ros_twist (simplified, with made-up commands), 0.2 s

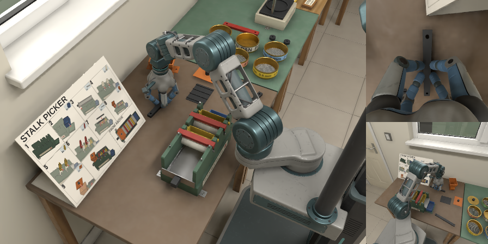R 620 -55 18, 0 0 -100, 65 -76 0, 22, tips 0 -20 155, 21 0 156, 0 21 157, -21 0 157. Camera 43 846 1115, 31 -58 -75, -88 -47 0

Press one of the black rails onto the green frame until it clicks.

twist: {linear: {x: -0.010, y: 0.006, z: 0.045}, angular: {x: 0.00, y: 0.00, z: 0.00}}
gripper: {position: 0.008}
thumb: {thumb_x: 0.000, thumb_y: 0.000, thumb_z: 0.000}
index: {index_x: 0.000, index_y: 0.000, index_z: 0.000}
middle: {middle_x: 0.000, middle_y: 0.000, middle_z: 0.000}
ring: {ring_x: 0.000, ring_y: 0.000, ring_z: 0.000}
